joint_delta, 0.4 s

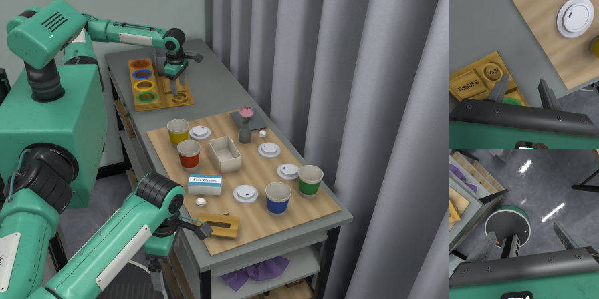R joints 121 85 -102 136 -74 101 -114, 356 -372 260, -1 0 -100, -23 -97 0, 110. L joints 94 107 -96 123 84 -88 -8, 339 570 139, 2 7 -100, -41 -91 -7, 56. Torso joints 628. Base. Camera 450 -998 1080, 4 78 -63, 100 -4 1

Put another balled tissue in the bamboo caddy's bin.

L470410515596505505592500 B500500500
